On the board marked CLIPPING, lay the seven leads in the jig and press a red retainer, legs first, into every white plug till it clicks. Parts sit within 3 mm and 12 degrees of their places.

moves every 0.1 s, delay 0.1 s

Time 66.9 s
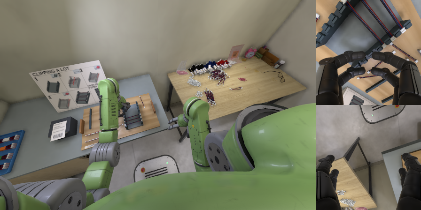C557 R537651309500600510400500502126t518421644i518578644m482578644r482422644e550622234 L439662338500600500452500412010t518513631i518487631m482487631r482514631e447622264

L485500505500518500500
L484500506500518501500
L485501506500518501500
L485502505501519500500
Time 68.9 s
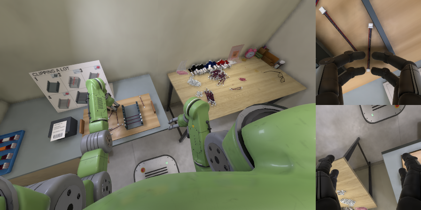C557 R537651308500600510400500502126t518421644i518578644m482578644r482422644e550622234 L415671348500600500404500527010t518513631i518487631m482487631r482514631e438617274

L500500499501501500500
Le500483499
Le500482500
hold
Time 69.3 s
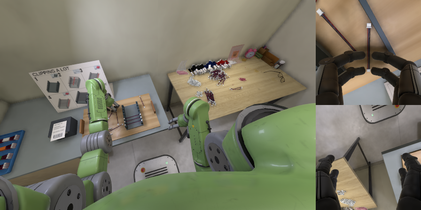C557 R537651308500600510400500502126t518421644i518578644m482578644r482422644e550622234 L415671348500600500404500529010t518513631i518487631m482487631r482514631e437617274

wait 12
L500505500500499500500
L500512501500498500500
L500515500500498500500
L500513500
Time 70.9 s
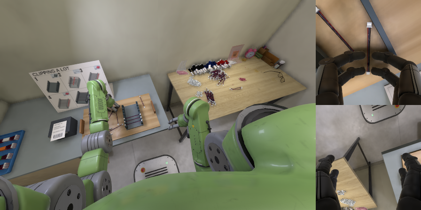C557 R537651308500600510400500502126t518421644i518578644m482578644r482422644e550622234 L415675348500600500404500527010t518513631i518487631m482487631r482514631e437618274

L500507500
hold
hold
hold
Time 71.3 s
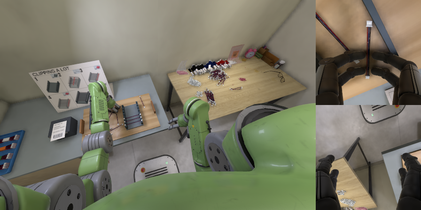C557 R537651308500600510400500502126t518421644i518578644m482578644r482422644e550622234 L415678348500600500404500527010t518513631i518487631m482487631r482514630e437619275

hold
Lt500496500i500504500m500504500r500496500
Lt500494500i500505500m500505500r500495500
Li500505500m500505500r500495500
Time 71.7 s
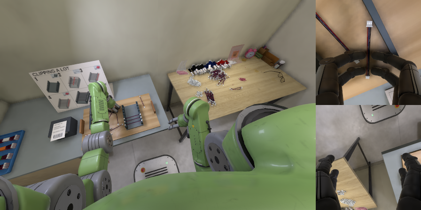C557 R537651308500600510400500502126t518421644i518578644m482578644r482422644e550622234 L415678348500600500404500527007t518511631i518488631m482488631r482512631e437619274

Lt500496500i500505500m500505500r500495500
L500496499t500496500i500505500m500505500r500495500
L500492499t500501499i500501499m500501499r500499499
L500488499t500499497i500504496m500504496r500496496
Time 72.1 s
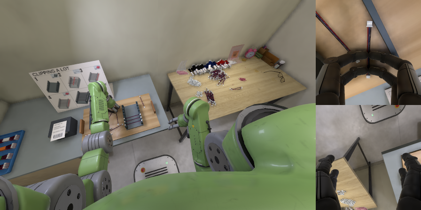C557 R537651308500600510400500502126t518421644i518578644m482578644r482422644e550622234 L415677348500600500404500527000t518507632i518492632m482492632r482508632e437619274

L501485499t500498497i500505496m500505496r500495496
L502480499
L504477499i500504498
L511478496500503500500m500504498
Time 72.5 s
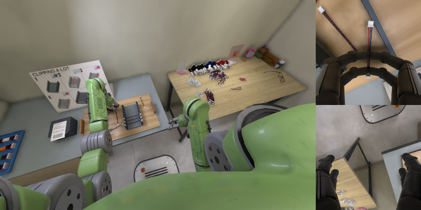C557 R537651308500600510400500502126t518421644i518578644m482578644r482422644e550622234 L415669348500600501404500527000t518508630i518493630m482493630r482508630e437617274

L519483494499507500500
L526490493499512500500
L529497492500516500500
L530500491500519500500
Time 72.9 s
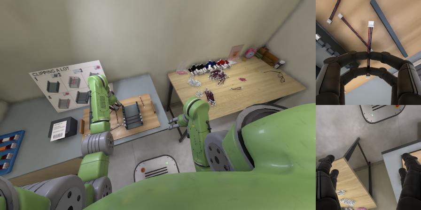C557 R537651308500600510400500502126t518421644i518578644m482578644r482422644e550622234 L424664346500600500408500539000t518508630i518493630m482493630r482508630e441614272

L531501491499519500500
L531501491499519500500
L530501491500519499500
L530501491500519499500
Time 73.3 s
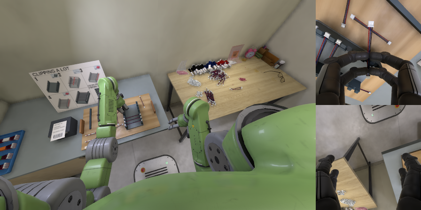C557 R537651308500600510400500502126t518421644i518578644m482578644r482422644e550622234 L437664343499600500423499564000t518508630i518493630m482493630r482508630e446615268

L529501491500519500500
L527500492500519500500
L524500492500519499500
L520501494499519499500
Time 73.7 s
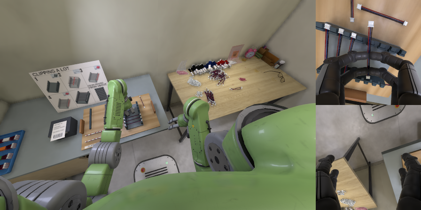C557 R537651309500600510400500502126t518421644i518578644m482578644r482422644e550622234 L450665339499600501445499583000t518508630i518493630m482493630r482508630e450616264

L516501495499518500500
L512500496500514500500
L509499497500509499500
L504499498500504499500
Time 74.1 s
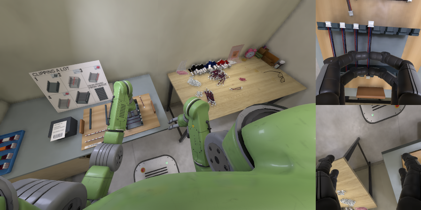C557 R537651309500600510400500502126t518421644i518578644m482578644r482422644e550622234 L456665338500600500466500594000t518508630i518493630m482493630r482508630e452615262

L501500498
hold
hold
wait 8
L500501499500499500500
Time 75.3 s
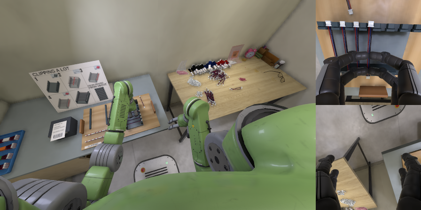C557 R537651309500600510400500502126t518421644i518578644m482578644r482422644e550622234 L457665337500600500468500595000t518508630i518493630m482493630r482508630e452615262

L501503500500498500500
L501504500
L501504499
L500504499i500503499r500495497
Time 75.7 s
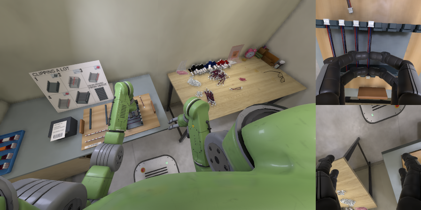C557 R537651309500600510400500502126t518421644i518578644m482578644r482422644e550622234 L457667338500600500466500594000t518508630i518493630m482493630r482508630e452616262

L500503499
L500501499
hold
hold
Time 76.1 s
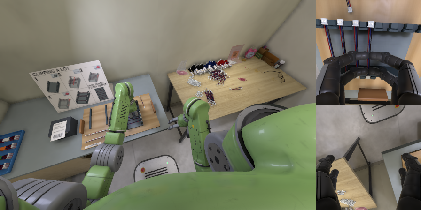C557 R537651309500600510400500502126t518421644i518578644m482578644r482422644e550622234 L457668338500600500466500594000t518508630i518493630m482493630r482508630e452617262

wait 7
Lt500499499i500502499m500503499r500497498
Lt500499500i500501500m500501500r500499500
Lt500501500i500499500m500499500r500501500
L500499499t500502500i500498500m500498500r500502500
L498493500t500503500i500497500m500497500r500503500
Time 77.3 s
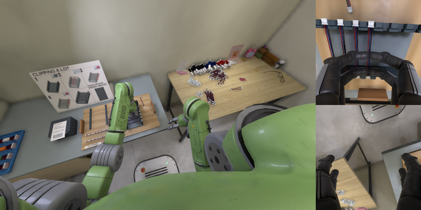C557 R537651309500600510400500502126t518421644i518578644m482578644r482422644e550622234 L457668338500600500466500594000t518508630i518493630m482493630r482508630e452617262

L494486501500500501500t500503500i500496500m500497500r500503500
L483484502t500504500i500495500m500496500r500504500
L470487505500500502500m500496500
L458493507e489490508
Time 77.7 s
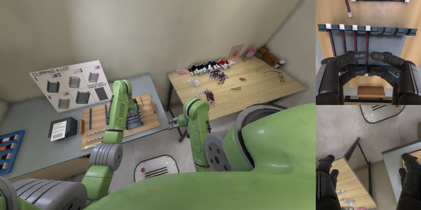C557 R537651309500600510400500502126t518421644i518578644m482578644r482422644e550622234 L454663338499600500466500594007t518512630i518489630m482489630r482511630e451614263

L451498508499499502500e486492510
L449504508499499502500e485496512
L451509508500500502500e485500512
L458514507500500502500e487502510
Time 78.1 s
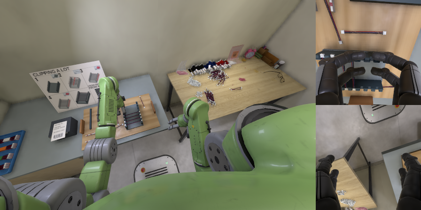C557 R537652309500600510400500502126t518421644i518578644m482578644r482422644e550622234 L434663342497600498465501594011t518514630i518487630m482486630r482513630e445612267

L466518505
L476517504500500502500
L484512502
L493506501
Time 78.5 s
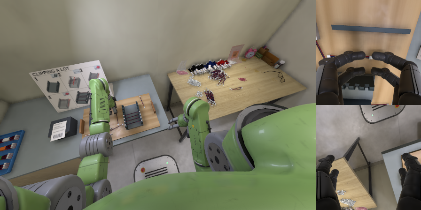C557 R537651308500600510400500502126t518421644i518578644m482578644r482422644e550622234 L418669344496600497465501594011t518514630i518487630m482486630r482513630e440612271

L498501500501499501500
hold
hold
hold
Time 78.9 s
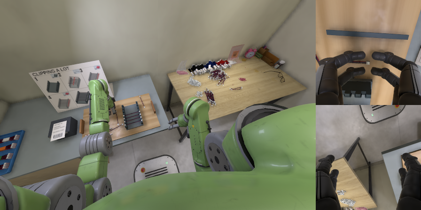C557 R537651308500600510400500502126t518421644i518578644m482578644r482422644e550622234 L416671345495600498465500594011t518514630i518487630m482486630r482513630e440613272

hold
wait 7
L500505499500502500500
L500510499500503500500
L500512499
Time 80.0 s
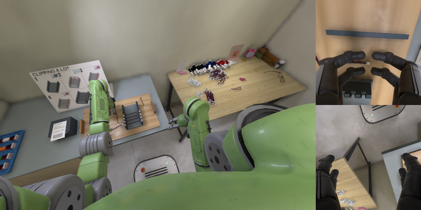C557 R537651308500600510400500502126t518421644i518578644m482578644r482422644e550622234 L416672345494600498466500594011t518514630i518487630m482486630r482513630e440614272

L500511500
L500507500
hold
L500499499
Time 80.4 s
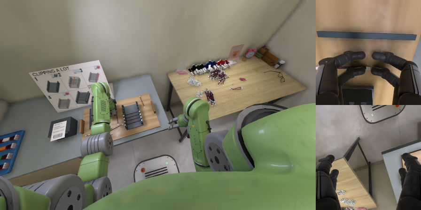C557 R537651308500600510400500502126t518421644i518578644m482578644r482422644e550622234 L416677345495600498467500594011t518514630i518487630m482486630r482513630e440615272

hold
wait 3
Lt500496500i500504500m500503500r500496500
Lt500494500i500505500m500505500r500495500
hold
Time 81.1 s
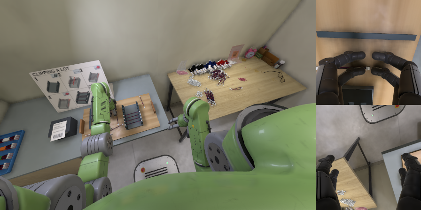C557 R537651308500600510400500502126t518421644i518578644m482578644r482422644e550622234 L416677345494600498467500594009t518513630i518487630m482487630r482513630e440615271

L500499500500501500500t500496500i500505500m500505500r500495500
L499498503500503500500t500497500i500505500m500500501r500499500
L497496508500505500500t500497500m500500499r500500499
L494497515500508500500t500500499i500502499m500503498r500497498
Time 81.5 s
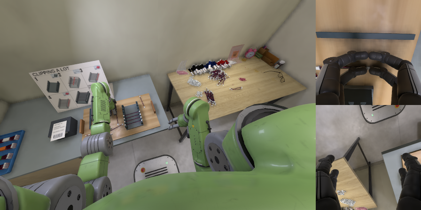C557 R537651309500600510400500502126t518421644i518578644m482578644r482422644e550622234 L416676345494600498469500595000t518507630i518493631m482490631r482509631e439615272

L492498521501511500500i500502498m500504498r500496498
L492499523501512500500t500499499i500503498m500505498r500495498
L492499522501512500500
L494500517501510500500r500495498
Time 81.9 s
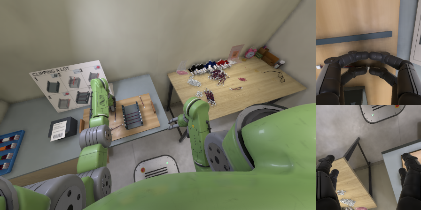C557 R537651308500600510400500502126t518421644i518578644m482578644r482422644e550622234 L413676354494600499483500599000t518507630i518494630m482490631r482509631e437612280

L496501511501507501500
L498500505
hold
L500499499500500500500
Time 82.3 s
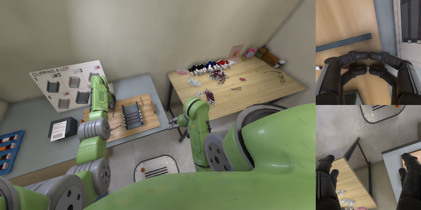C557 R537651308500600510400500502126t518421644i518578644m482578644r482422644e550622233 L410676359494600500494500600000t518507630i518494630m482490631r482509631e435609285

hold
hold
hold
hold
hold
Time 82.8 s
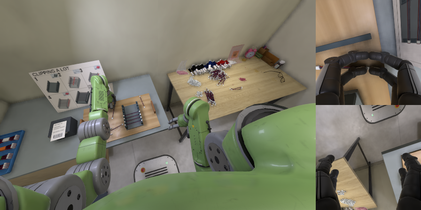C557 R537651308500600510400500502126t518421644i518578644m482578644r482422644e550622234 L410676359494600500494500600000t518507630i518494630m482490631r482509631e435609285

Lt500502499i500499499m500502498r500498498
Lt500505500i500495500m500498499r500502499
Lt500506500i500493500m500497499r500504499
L501494499m500496500r500505500
L501489499
L500487500m500499500
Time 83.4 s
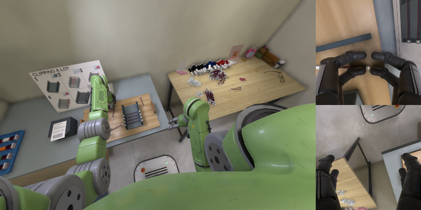C557 R537651308500600510400500502126t518421644i518578644m482578644r482422644e550622234 L410676359494600500494500600008t518513630i518488630m482487630r482512630e435609285

L500488499
L500492499
hold
Lr500499500
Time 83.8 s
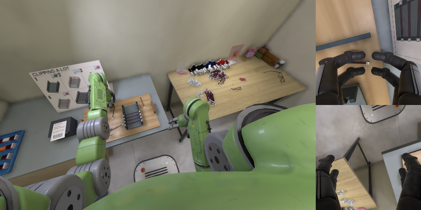C557 R537651308500600510400500502126t518421644i518578644m482578644r482422644e550622234 L410671359494600500494500600010t518513630i518487630m482486630r482514631e435607285

hold
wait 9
L501499498
L501499497
L501499497
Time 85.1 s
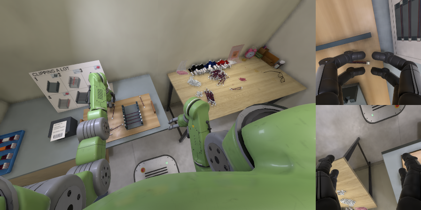C557 R537651308500600510400500502126t518421644i518578644m482578644r482422644e550622234 L411671359494600500494500600010t518513630i518487630m482486630r482513631e435607285

L501499496500497500500
L502500495501493500500
L502500495501488499500
L502499495501484499500
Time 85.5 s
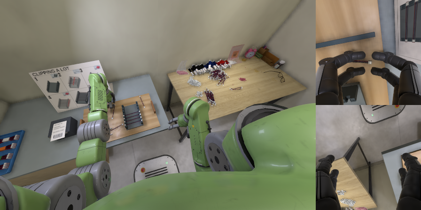C557 R537651308500600510400500502126t518421644i518578644m482578644r482422644e550622234 L411671358494600500487499599010t518513630i518487630m482486630r482513631e436608284

L502499495501481499500
L502500495501481499500
L502499494501481500500
L502500493501481500500
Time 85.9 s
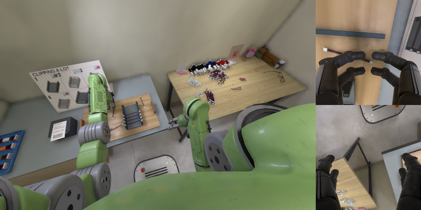C557 R537651308500600510400500502126t518421644i518578644m482578644r482422644e550622234 L412671356495600500460498592010t518513630i518487630m482486630r482513631e436610282

L502499493501481499500
L502499493501481499500
L503500493500481499500
L503500493500481499500
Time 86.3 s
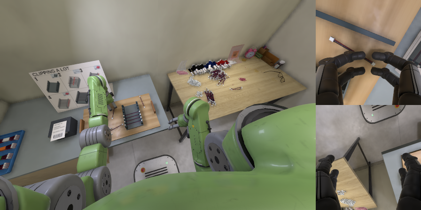C557 R537651308500600510400500502126t518421644i518578644m482578644r482422644e550622234 L413671353496600500435497576010t518513630i518487630m482486630r482513631e437613279

L503499493500481499500
L502499493501481499500
L502499494501480499500
L502500494500481499500e501501496
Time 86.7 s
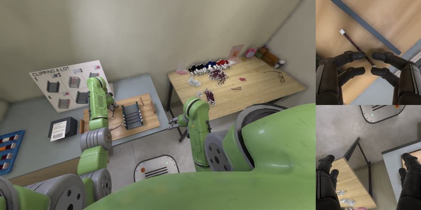C557 R537651308500600510400500502126t518421644i518578644m482578644r482422644e550622234 L414671350498600500416498554010t518513630i518487630m482486630r482513631e437615277

L502499495500481499500e501500497
L502500495500481499500e501502497
L501500495500481500500
L501499496500481500500
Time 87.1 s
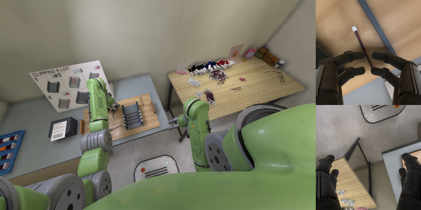C557 R537652308500600510400500502126t518421644i518578644m482578644r482422644e550622234 L415672349499600500404499528010t518513630i518487630m482486630r482513631e437616275

L502500496500481499500
L501500497500482499500
L501499497500486499500
L501499498500492500500
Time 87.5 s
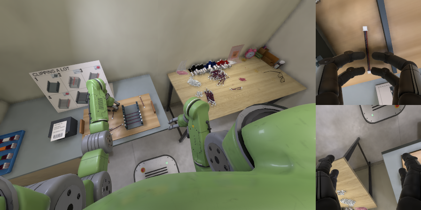C557 R537652308500600510400500502126t518421644i518578644m482578644r482422644e550622234 L415672348500600500400500500010t518513630i518487630m482486630r482513631e438618274

L500499498500496500500
hold
hold
L501500499
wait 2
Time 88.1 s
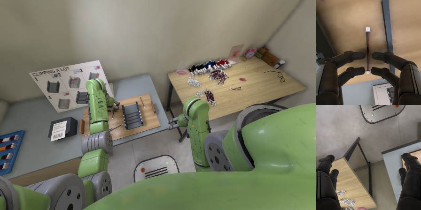C557 R537652308500600510400500502126t518421644i518578644m482578644r482422644e550622234 L416671347500600500400500495010t518513630i518487630m482486630r482513631e438618274

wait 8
L500506497500499500500
L500512496500497500500
L501514496
L501513497
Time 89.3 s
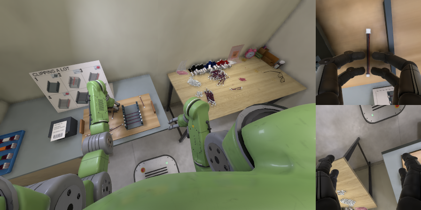C557 R537652308500600510400500502126t518421644i518578644m482578644r482422644e550622234 L416674346500600500400500493010t518513630i518487630m482486630r482513631e438620273

L500508498
L500502499
hold
hold
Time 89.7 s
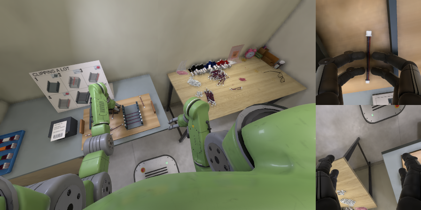C557 R537652308500600510400500502126t518421644i518578644m482578644r482422644e550622234 L416678346500600500400500492010t518513630i518487630m482486630r482513631e438621272

Lr500501500
hold
Lt500495500i500505500m500505500r500495500
Lr500495500
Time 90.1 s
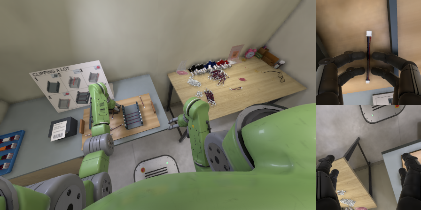C557 R537652308500600510400500502126t518421644i518578644m482578644r482422644e550622234 L416678346500600500400500492010t518513630i518487630m482486630r482513630e438621272

Li500505500m500505500r500495500
Lt500497500i500505500m500505500r500495500
L500499499t500497500i500505500m500505500r500495500
L500497499t500501500i500501500m500502500r500498500
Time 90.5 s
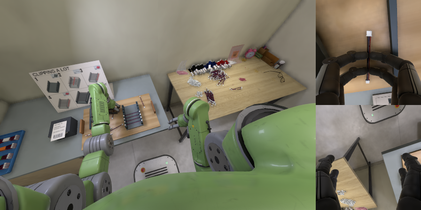C557 R537652308500600510400500502126t518421644i518578644m482578644r482422644e550622234 L416678346500600500400500492000t518508630i518492631m482492630r482508631e438621272

L500496499t500499498i500503497m500503497r500497497
L500494499t500498498i500505496m500506496r500495496
L500493499m500505496
L501491499
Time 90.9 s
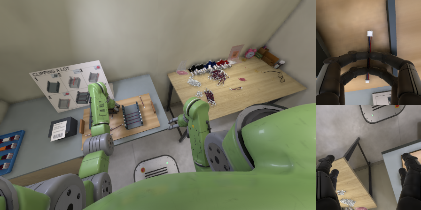C557 R537652308500600510400500502126t518421644i518578644m482578644r482422644e550622234 L416677346500600500400500492000t518509630i518493630m482492631r482508631e438621272

L501489499500499500500
L501488499500496500500
L501487499500491500500
L501486499500486500500
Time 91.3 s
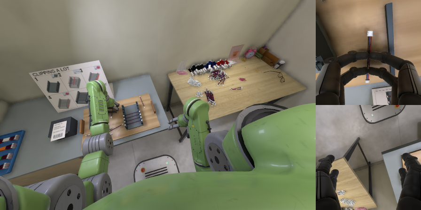C557 R537652308500600510400500502126t518421644i518578644m482578644r482422644e550622234 L416672346500600500401500490000t518509630i518493630m482492631r482508631e438619272

L502485499500483500500
L505485499500482500500
L510487498500481500500
L515491498500481500500
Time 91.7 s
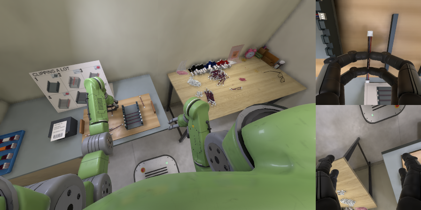C557 R537652308500600510400500502126t518421644i518578644m482578644r482422644e550622234 L417666346500600500406500466000t518509630i518493630m482492631r482508631e438618273

L517495498500481500500
L518498497500481500500
L519500497500482500500
L519501497500481499500
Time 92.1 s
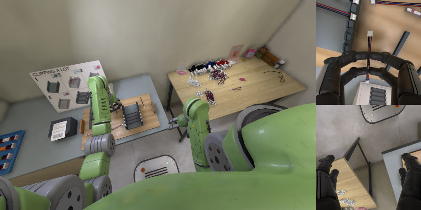C557 R537652308500600510400500502126t518421644i518578644m482578644r482422644e550622234 L424664345499600501419500441000t518509630i518493630m482492630r482508631e441619272

L518500497500481499500
L518500497500481500500
L518500497500482500500
L518501497500482499500
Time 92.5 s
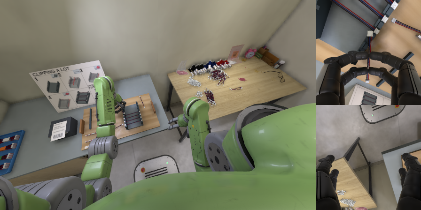C557 R537652308500600510400500502126t518421644i518578644m482578644r482422644e550622234 L432664344499600500440500420000t518509630i518493630m482492630r482508631e444622270

L518500497500481499500
L518500497500481500500
L517500497500482500500
L516500498500481500500
